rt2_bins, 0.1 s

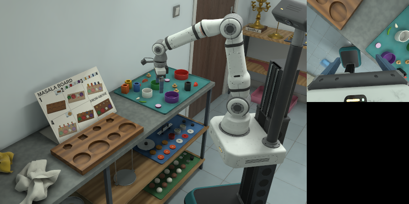R 436 -202 233, 0 0 -100, -1 -100 0, 110. Base. Camera 708 1283 1043, -14 -84 -52, -99 16 1

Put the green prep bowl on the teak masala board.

0 128 128 128 128 128 128 0 133 133 110
